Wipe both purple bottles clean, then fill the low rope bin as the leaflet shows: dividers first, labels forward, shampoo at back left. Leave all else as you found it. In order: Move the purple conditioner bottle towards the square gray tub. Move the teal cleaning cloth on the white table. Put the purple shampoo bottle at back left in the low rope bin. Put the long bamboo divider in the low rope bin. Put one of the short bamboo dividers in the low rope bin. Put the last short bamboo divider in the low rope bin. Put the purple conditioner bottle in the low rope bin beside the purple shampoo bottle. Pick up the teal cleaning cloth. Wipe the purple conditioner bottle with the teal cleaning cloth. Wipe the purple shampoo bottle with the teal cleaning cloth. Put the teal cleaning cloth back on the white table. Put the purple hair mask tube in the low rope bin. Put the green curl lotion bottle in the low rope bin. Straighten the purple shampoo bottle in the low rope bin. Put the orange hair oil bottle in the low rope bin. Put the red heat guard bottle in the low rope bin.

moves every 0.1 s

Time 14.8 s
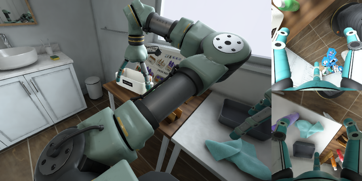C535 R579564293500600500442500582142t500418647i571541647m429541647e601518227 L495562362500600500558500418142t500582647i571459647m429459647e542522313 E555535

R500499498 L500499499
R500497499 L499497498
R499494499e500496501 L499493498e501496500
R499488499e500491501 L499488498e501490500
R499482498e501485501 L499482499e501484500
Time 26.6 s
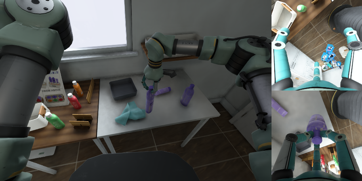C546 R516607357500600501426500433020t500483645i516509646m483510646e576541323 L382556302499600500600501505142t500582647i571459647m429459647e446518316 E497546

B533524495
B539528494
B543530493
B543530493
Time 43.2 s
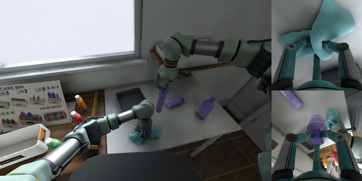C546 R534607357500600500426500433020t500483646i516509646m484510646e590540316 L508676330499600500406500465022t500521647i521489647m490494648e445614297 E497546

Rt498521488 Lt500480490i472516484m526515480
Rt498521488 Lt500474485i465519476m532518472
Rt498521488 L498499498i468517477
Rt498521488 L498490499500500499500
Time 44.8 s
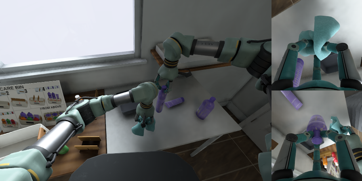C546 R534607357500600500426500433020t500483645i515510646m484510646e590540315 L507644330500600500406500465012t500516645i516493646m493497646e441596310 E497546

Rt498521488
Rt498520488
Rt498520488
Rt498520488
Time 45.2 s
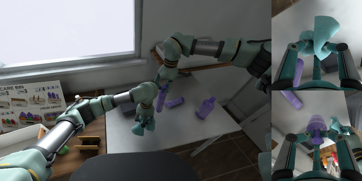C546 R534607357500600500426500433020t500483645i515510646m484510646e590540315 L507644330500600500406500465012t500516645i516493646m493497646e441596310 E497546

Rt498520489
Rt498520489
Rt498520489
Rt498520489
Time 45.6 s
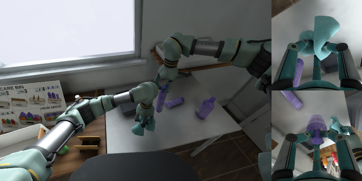C546 R534607357500600500426500433020t500483645i515510646m484510646e590540315 L507644330500600500406500465012t500516645i516493646m493497646e441596310 E497546

Rt498520489
Rt498520489 L497497498500500499500
Rt498520489 L486491496500502492500e477511493
Rt498520489 L473484494500504484500
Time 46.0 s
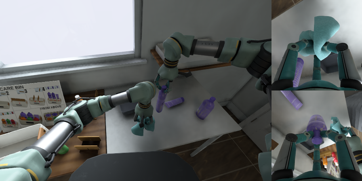C546 R534607357500600500426500433020t500483645i515510646m484510646e590540315 L505643329506600500406505467012t500516645i516493646m493497646e438597309 E497546

Rt498520489 L468481490501505478500
Rt498520489 L471482486502505476500
Rt498520489 L479484482502505476500
Rt498520489 L485486480502504476500t500479488e465534462
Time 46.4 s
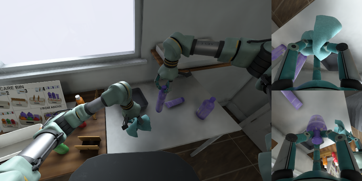C546 R534607357500600500426500433020t500483645i515510646m484510646e591540315 L497637325534594501410533473012t500516644i516492646m493496646e419606300 E497546

Rt498520489 L489487479503504476500
Rt498520489 L489489479503504476500
Rt498520489 L489489479503505476500
Rt498520489 L489489479503505476500
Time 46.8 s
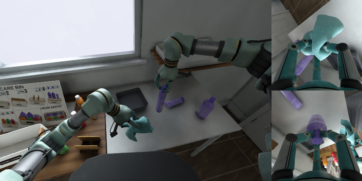C546 R534607357500600500426500433020t500483645i515510646m484510646e591540316 L494632318560580501422559479012t500515644i516492646m493496646e408618285 E497546

Rt498520489 L489488479503505476500e484527451
Rt498520489 L489489480503505476500e489525450
Rt498520489 L489490484503504476500e492523452
R498496496500502500500t498520489 L489491489503504476500e496520456
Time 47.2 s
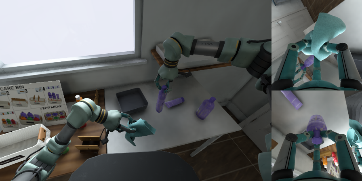C546 R534607357500600500426500433020t500483645i515510646m484510646e591540316 L491628312581559500442580486011t500515644i516492646m493496646e403627267 E497546

R486488484500511500500t498520489 L488492495503504476500
R473477470500522500500t498520489 L487492501504504475500
R463470460501530501500t498520489 L487494508504503475500
R460469457501533501500t498520489 L486495513504503475500
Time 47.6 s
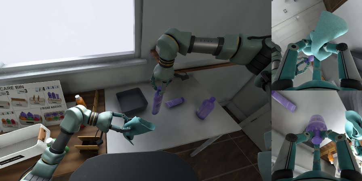C546 R524600347500600501411500455020t500483645i515510646m484510646e589538316 L487626313595532498468594491011t500514643i516492646m492496646e403633255 E497546

R460469457500533501500t498520489 L485497520504502476500e517509496
R461469458500533501500t498520489 L485498527505502476500
R461469457500533501500t498520489 L485499534505501476500
R464471459500532501500t498520489 L485499537505501477500
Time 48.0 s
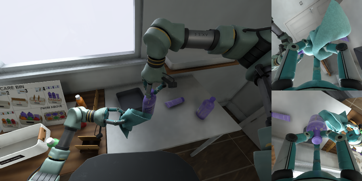C546 R510589332499600502400499495020t500483645i515510646m484510646e581534319 L481624323600503497497600497011t500514643i516492646m492496646e409635255 E497546

R475479471499522501500t498520489 L490499526504500484500
Rt498520489 L495499512
Rt498520490
Rt498520490
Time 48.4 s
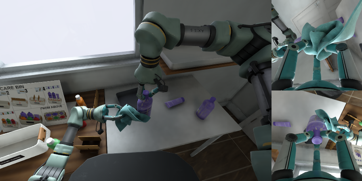C546 R506586327499600501400499509020t500482645i515510646m484510646e576533320 L479624328600493497507600500011t500514643i516491646m492496646e413635259 E497546

Rt498520489
Rt498520489m533482474
R500498499t498520489i472487482
Rt498520489 L501499499
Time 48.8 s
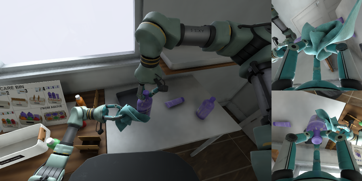C546 R506586327499600501400499509020t500482646i515509646m484509646e576533320 L479624328600493497507600500011t500514643i516491646m492496646e413635259 E497546

Rt498520489 L501499499500501500500
Rt498520489m533483474
Rt498520489
Rt498520489
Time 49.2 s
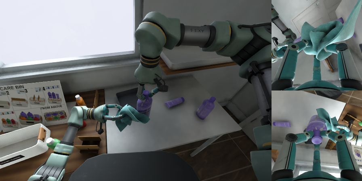C546 R506586327499600501400499509020t500482646i516509646m484510646e576533320 L479624328600493496507600500011t500514643i516491646m492496646e413635260 E497546

Rt498520489i472488482
Rt498520489
Rt498520489
Rt498520489
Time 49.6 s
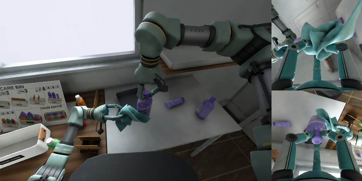C546 R506586327499600501400499509020t500482646i516509646m484510646e576533320 L479624328600493496507600500011t500514643i516491646m492496646e413635260 E497546

Rt498520489 L507497498
R501498499500497499500t498520489 L524490498
R501498499500494499500t498520489m532482475 L541483497500500499500
Rt498520489 L545477497
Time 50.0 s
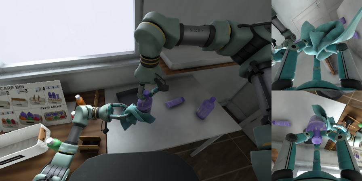C546 R506586327500600501400500505020t500482646i516509646m484510646e576532320 L489621328600493496507600500011t500514643i516491646m492496646e417636261 E497546

R501498499500497500500t498520489 L537471497e524502509
R501498499500498500500t498520489 L521458498e510497513
R500498499500498500500t498520489 L507446498e499492518
R498498499500498500500t498519490i471488481 L501438498e492488524
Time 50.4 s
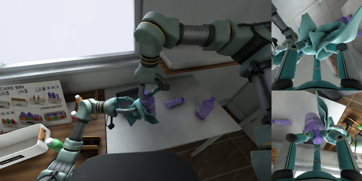C546 R506586327501600500400501502020t500483645i516509646m484511646e575532320 L495606328600493497507600500011t500514643i516492646m492496646e421635264 E497546

R497498498500497500500t498519490 L501449498
Rt498519490m533480473 L502487498
R498499498501497501500t500523487i469483477m530481478 L502526498
R499499499501497502500 L504553498
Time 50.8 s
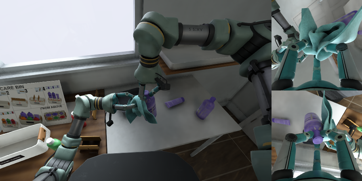C546 R506586327502600500400502499020t500483645i517509646m484511646e575531320 L495604328600493497507600500011t500514643i515491646m492496646e419634267 E497546

R499497499500497502500 L506561498
R499497499500497501500 L506563498e519510485
R499498499500497501500 L505563498e520508488
L503563499
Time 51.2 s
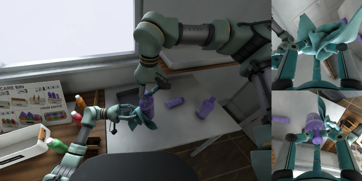C546 R506586327501600500400501495020t500483645i516509646m484511646e575531320 L497626328600492496508600500011t500514643i515491646m492496646e425638261 E497546

R500498498500498501500 L502549498
R500498498500497501500 L501510498
L501470498
R500497498500497500500 L499444499
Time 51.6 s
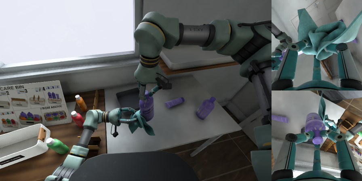C546 R506586327500600500400500492020t500483645i516509646m484511646e575531320 L497629327600493497507600500011t500514643i515492646m492496646e426638259 E497546

L497437498
R500498499500497500500 L495436499e487491517
L496436498e489489520
R499499499501497501500 L499436499e491487524
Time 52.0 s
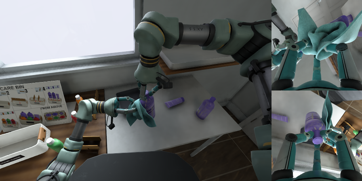C546 R506586327501600500401501489020t500483645i516508646m484511646e575531320 L496606328600493497507600500011t500514643i515492646m492496646e421635264 E497546

R499498499501497501500 L502449498e494489521
L503487498e501498506
R499499498500497501500 L503527498e509507491
R499498498500497501500 L504553498e515512482
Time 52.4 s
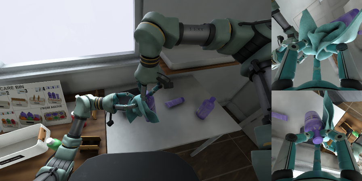C546 R506586327501600500401501485020t500483645i517508646m485511647e575531320 L496604328600493497507600500011t500514643i515491646m492496646e420634267 E497546

R499498498500497501500 L506562498e518512482
R499497499500498501500 L507563498e519510485
R499498499500498501500 L507563498
R500498499500498500500 L505562499
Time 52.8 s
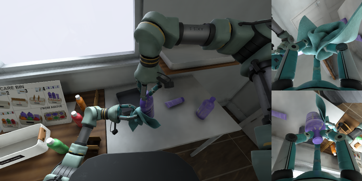C546 R506586327500600500402500482020t500483645i517508646m485511647e575531320 L498626328600492496508600500011t500514643i515492646m492496646e426638261 E497546

R500498498500495500500 L504549499
R500498498500490500500 L503510498
R500498498500484501500 L502469498
R500498499500480501500 L500444498
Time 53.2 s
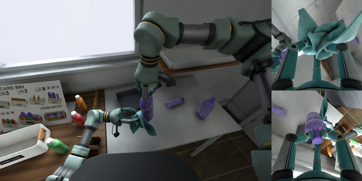C546 R506586327500600500405500469020t500483645i517508646m485511647e575530320 L499628327600492497508600500011t500514643i515492646m492496646e427638260 E497546

R500498499501479500500 L498437498e488493513
R500498499501479500500 L497436498e489491517
R499498499501480500500m530481476 L497436499e489489521
R499498499500484500500 L498436499e490487525
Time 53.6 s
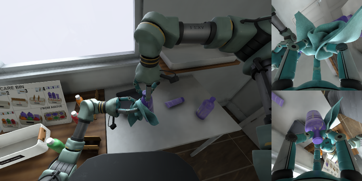C546 R506586327500600501416501445020t500483645i517508646m485511647e576529320 L497606328600493497507600500011t500514643i515492646m492496646e422636264 E497546

R499498499500488501500 L500449498
R499498498500490501500 L502487498
R499498498500491501500 L504527498
R499499498500491501500 L507553498
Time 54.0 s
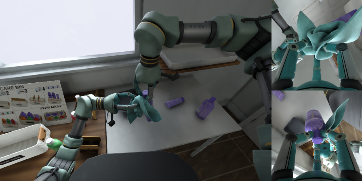C546 R506586327501600500424501435020t500483645i517508646m485511647e576528319 L497604327600493497507600500011t500514643i515492646m492496646e421634267 E497546

R499498498500491501500 L509562498e520512482
R499497499500491501500 L510563498e522510485
R499497499500491501500 L510563498e521508488
R499498499501491501500 L507563498e519505493
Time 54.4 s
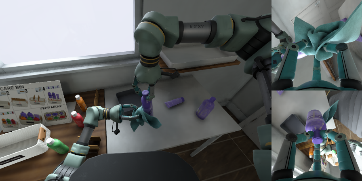C546 R506586327500600500432500427020t500483645i517508646m484511647e575528319 L500626327600492496508600500011t500514643i515492646m492496646e427638261 E497546

R500498499501492500500 L504557498
L502536498
R500498498500497500500
R499498498500499501500
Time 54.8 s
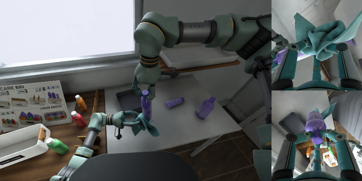C546 R506586327500600501437501423020t500483645i517508646m485511647e575527319 L501639327600492496508600500011t500514643i515492646m492496646e431639259 E497546

L500500499
hold
hold
hold
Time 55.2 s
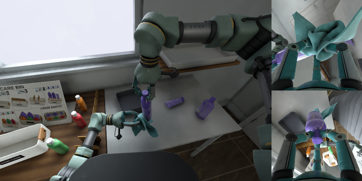C546 R506586327500600501437501423020t500483645i517508646m485511647e575527319 L501639327600493497507600500011t500514643i515492646m492496646e431639259 E497546

hold
hold
hold
hold
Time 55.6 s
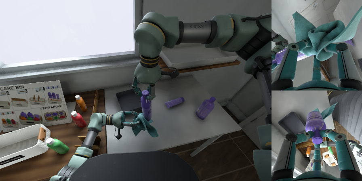C546 R506586327500600501437501423020t500483645i517508646m485511647e575527319 L501639327600493497507600500011t500514643i515492646m492496646e431639259 E497546

hold
R501498499496502507500 L500477499
R502498500493503513500 L500455499
R503498500494500512500 L499438499
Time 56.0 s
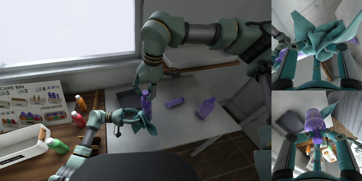C546 R506586328491600496435491424020t500483644i516508646m484511647e579530319 L501630328600493497507600499011t500514643i515492646m492496646e430639260 E497546

R502499499497496507500 L498443498
R500499498499495503500i470482477m532480474 L500479498
L503520498e510503499
R497498498500502501500 L504550499e518505495
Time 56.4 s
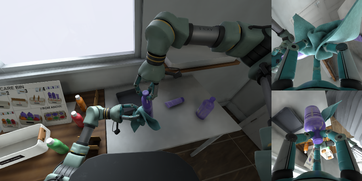C546 R506586328488599494439488422020t500484644i516508646m484511647e582533318 L501625328600493497507600500011t500514643i515492646m492496646e427638261 E497546

R498498498500506501500 L504554499
R499497499500507501500 L502520498
L500478498
R499497499501499501500 L497448498
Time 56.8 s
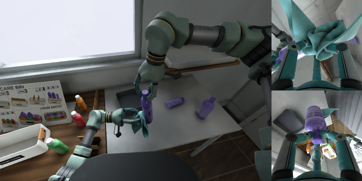C546 R506586327488599494434488426020t500484644i516508646m484511647e582533318 L501629327600493497507600500011t500514643i515492646m492496646e429639260 E497546

R499498498501495501500 L495438498
R499498498500492501500 L493437498e486491516
R499499499500491501500 L493436498e487489520
R499499499500490501500 L495436499e488487524
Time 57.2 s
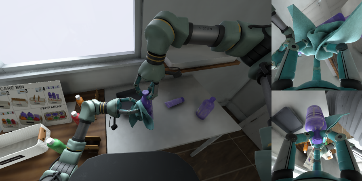C546 R506586328489599493441488420020t500483644i516508645m484511647e582532318 L498607327600493497507600500011t500514643i515492646m492496646e423636264 E497546

R499499499500490501500 L498443499e490487524
R498499499500490501500 L501479499e499495510
R498499498500490501500i469484478m531480475 L504519498e508505494
R497499498501490501500 L507549498e516512483
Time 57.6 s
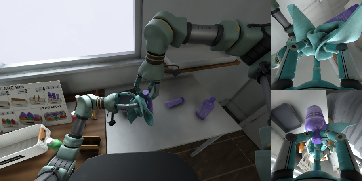C546 R507586327490599492451488414020t500483644i516508646m484510647e581532318 L498603327600493497507600500011t500514643i515492646m492496646e421634267 E497546

R498498498501491501500 L509561498e519512481
R498497499500491501500 L510563498e520510484
R499497499500491501500 L510564499e520508488
R499498499500490501500 L508564499e519506492
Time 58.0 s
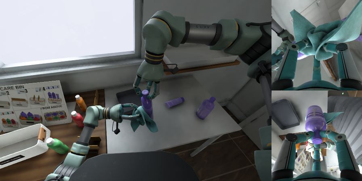C546 R506586328491599491461488409020t500483644i515509645m483510648e580531319 L501625328600492497508600500011t500514643i515492646m492496646e427638261 E497546

R499498498500490501500 L505557499
R499498498500490501500 L501520498
R499498498500491501500 L498478498
R499498499500491501500 L495448498
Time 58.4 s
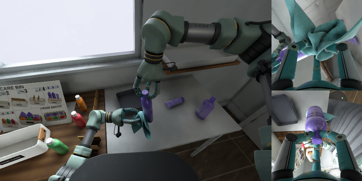C546 R506586328492599490472488405020t500483644i515509645m483510648e579530318 L501629327600492497508600500011t500514643i515492646m492496646e429639259 E497546

R499498498500491501500 L493438498
R499498498500491501500 L491436499e484491516
R499498499500491501500 L492436499e485489520
R499498499500490501500 L494436499e487487523
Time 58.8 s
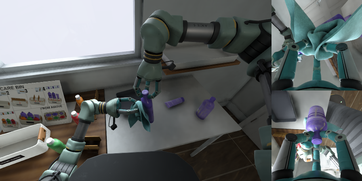C546 R506586328493599489483488402020t500483644i515509645m482509648e579530319 L498607328600493497507600500011t500514643i515492646m492496646e423636264 E497546

R499499499500490501500i472482479m533482474 L497443498e489487523
R499499498500486501500 L499479498e497495510
R499499498500483501500 L500520499e506504494
R498499498500480501500 L502549499e513511483
